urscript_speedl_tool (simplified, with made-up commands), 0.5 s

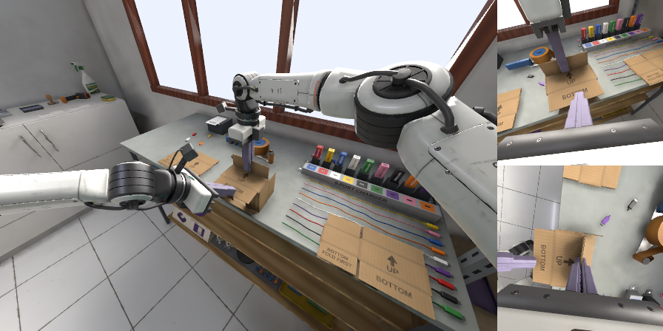R -1 356 450, 0 100 1, 54 -1 84, 2. L -54 361 342, 54 64 54, 71 0 -71, 0. Base. Head -7 38. Camera 479, 0 61 79, 100 0 0

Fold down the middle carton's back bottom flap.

right: speedl(in_tool([0.000, 0.000, 0.000, 0.00, 0.00, 0.00]), a=5)
right: rq_move(255)
left: speedl(in_tool([-0.027, -0.011, 0.089, 0.00, 0.00, 0.00]), a=5)
left: rq_move(254)
set_base([0.000, 0.000, 0.000])
set_head([0.00, 0.00])
